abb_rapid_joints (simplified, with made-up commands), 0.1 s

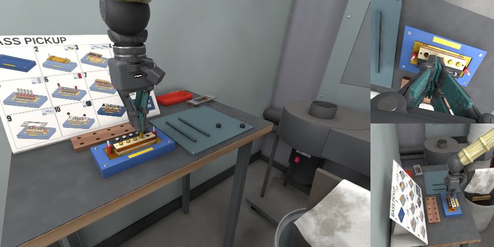R joints 143 -1 -12 94 10 -48 -1, 799 -322 75, 4 -2 -100, 25 97 -1, 0. Torso joints 499. Camera 455 -71 274, 55 -71 -44, -79 -62 1
MoveAbsJ [143.3,-1.3,-12.1,94.3,10.2,-47.5,-0.9], v10, fine, tool0;
g_MoveTo 0.0;
Set_torso [498.7];

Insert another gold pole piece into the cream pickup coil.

MoveAbsJ [142.6,-1.1,-12.0,94.4,10.2,-46.8,-0.9], v50, fine, tool0;
g_MoveTo 0.1;
